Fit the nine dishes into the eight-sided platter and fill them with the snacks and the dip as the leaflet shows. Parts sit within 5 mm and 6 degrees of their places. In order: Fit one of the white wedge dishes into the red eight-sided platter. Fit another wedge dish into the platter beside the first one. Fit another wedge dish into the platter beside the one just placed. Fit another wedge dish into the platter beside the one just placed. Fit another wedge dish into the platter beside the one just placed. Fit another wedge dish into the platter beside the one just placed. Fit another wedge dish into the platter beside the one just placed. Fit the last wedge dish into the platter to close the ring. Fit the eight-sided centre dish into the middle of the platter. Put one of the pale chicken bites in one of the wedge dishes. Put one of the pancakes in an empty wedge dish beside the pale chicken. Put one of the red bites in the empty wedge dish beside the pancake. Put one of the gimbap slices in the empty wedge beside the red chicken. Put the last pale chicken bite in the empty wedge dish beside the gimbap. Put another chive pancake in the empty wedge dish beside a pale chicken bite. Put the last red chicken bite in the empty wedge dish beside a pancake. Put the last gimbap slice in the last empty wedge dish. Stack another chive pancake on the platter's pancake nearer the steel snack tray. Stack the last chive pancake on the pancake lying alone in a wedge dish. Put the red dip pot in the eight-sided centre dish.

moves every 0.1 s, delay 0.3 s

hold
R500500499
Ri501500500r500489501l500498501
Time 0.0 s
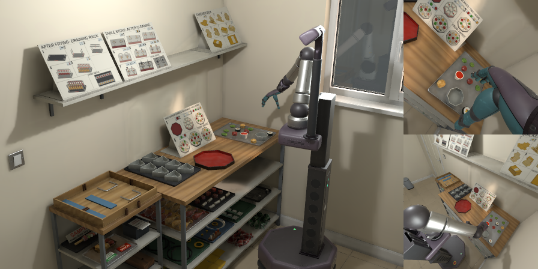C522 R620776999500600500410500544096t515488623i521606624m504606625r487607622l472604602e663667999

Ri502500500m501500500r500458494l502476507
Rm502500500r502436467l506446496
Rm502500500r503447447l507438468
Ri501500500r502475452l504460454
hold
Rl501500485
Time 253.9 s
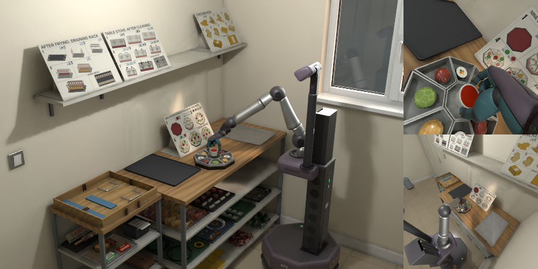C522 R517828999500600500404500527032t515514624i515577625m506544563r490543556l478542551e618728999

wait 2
R502506501
R502514502
R502520502
R502522501
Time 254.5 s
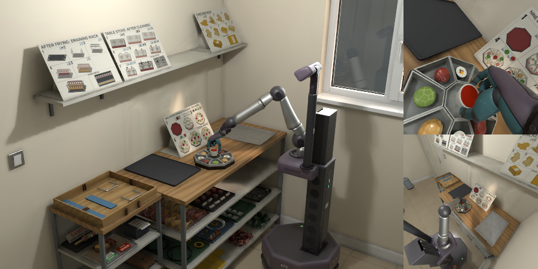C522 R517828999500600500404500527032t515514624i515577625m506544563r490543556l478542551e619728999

R502519501
R502515500
hold
R501504500
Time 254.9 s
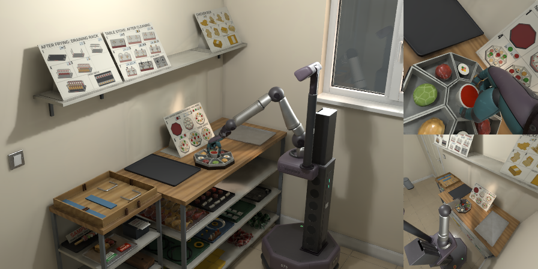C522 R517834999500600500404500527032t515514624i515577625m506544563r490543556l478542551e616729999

hold
hold
hold
Rt501508499i501492499
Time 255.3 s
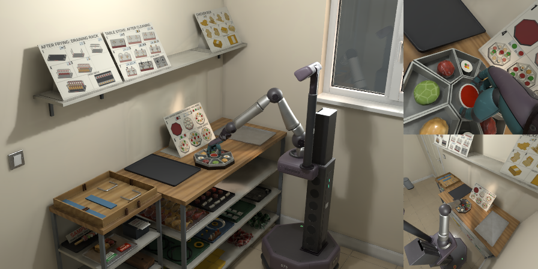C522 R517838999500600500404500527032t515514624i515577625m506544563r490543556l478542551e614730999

R502497501t500503500i500497500
Rt500499500i500501500
R502495500t500497500i500503500
R501488500t500497500i500503500
R501479500
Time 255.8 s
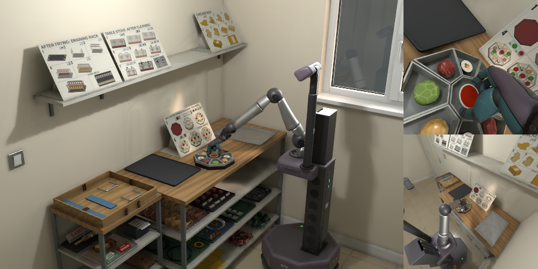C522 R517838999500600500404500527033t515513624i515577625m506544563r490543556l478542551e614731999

R504467504
R509459508t500501500i500502500m500500502r500499501l500499501
R517452517m500499506r500499502
R525450525m500498507r500498506l500499504
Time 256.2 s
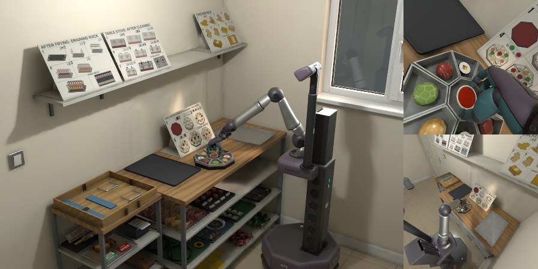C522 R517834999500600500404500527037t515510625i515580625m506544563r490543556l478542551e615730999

R530453530m500499507r500499504l501498506
R531458530m500500505r500498504
R527464527m500501504r500498503l500500503
R524469524r500498503l500500502
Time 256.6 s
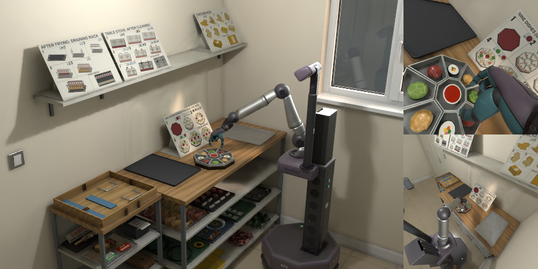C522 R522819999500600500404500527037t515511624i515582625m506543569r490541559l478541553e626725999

R519476519r500500502l500500502
R516481515r500500502
R510488509r500501501
R506493505r500501501
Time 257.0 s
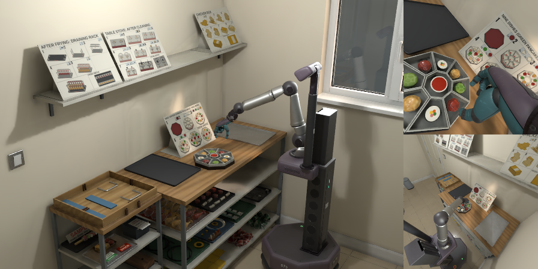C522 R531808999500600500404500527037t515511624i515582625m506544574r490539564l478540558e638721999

Rr500501501
hold
hold
hold
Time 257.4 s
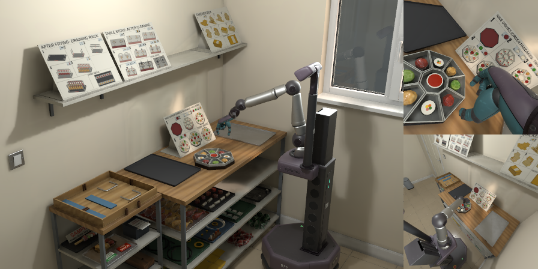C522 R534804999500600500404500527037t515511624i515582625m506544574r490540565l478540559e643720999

hold
hold
hold
hold
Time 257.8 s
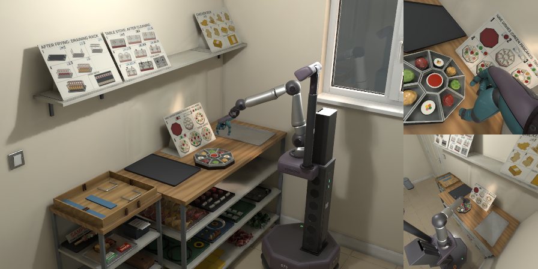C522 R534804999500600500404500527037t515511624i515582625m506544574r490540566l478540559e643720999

hold
hold
hold
hold
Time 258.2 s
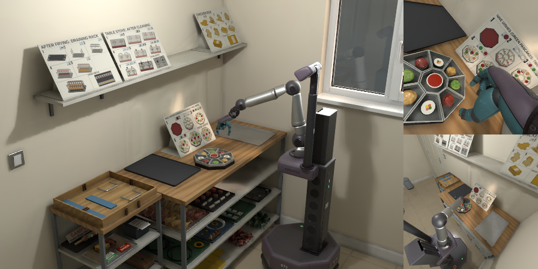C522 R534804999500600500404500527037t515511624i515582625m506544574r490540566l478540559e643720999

done
